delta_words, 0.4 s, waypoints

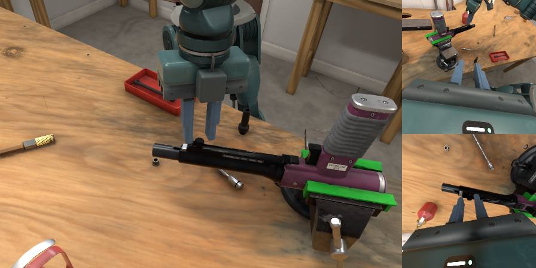R 16 332 340, 0 99 -13, 96 3 27, 24. L 351 194 580, -71 54 -45, -54 1 84, 24. Base. Camera 514, 4 70 71, 100 -6 0

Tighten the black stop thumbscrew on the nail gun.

R right 1 down 13 near 3 ccw 1 L right 0
